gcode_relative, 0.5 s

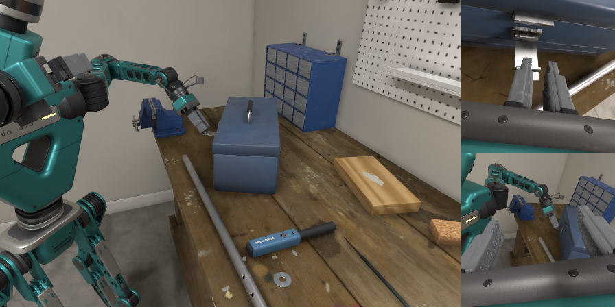R 325 -62 422, -38 92 -7, 84 37 40, 94. L 296 447 121, 67 -3 -74, 16 -97 18, 18. Camera 787 -392 549, -37 80 -48, 91 42 0

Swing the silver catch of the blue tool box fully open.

T2 G91 G1 X-6.2 Y2.3 Z23.6 A1.5 B0.9 C1.5 S57.9
